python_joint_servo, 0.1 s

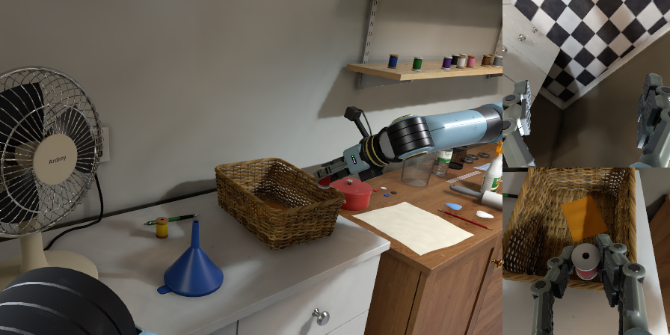R joints -15 73 125 14 -77 -95, 437 -544 1065, 58 -55 -60, -68 -73 1, 22. L joints 53 0 62 0 -115 0, 614 241 1027, 0 0 -100, 0 100 0, 104. Torso joints 536. Camera 520 370 1407, 8 -93 -35, -99 -12 8
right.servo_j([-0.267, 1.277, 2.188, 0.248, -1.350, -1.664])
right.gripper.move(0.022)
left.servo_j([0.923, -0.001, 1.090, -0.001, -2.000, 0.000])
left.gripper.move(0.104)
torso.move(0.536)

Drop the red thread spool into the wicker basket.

right.servo_j([-0.128, 1.187, 2.038, 0.264, -1.252, -1.871])
right.gripper.move(0.014)
left.servo_j([0.924, -0.001, 1.088, -0.001, -2.000, 0.000])
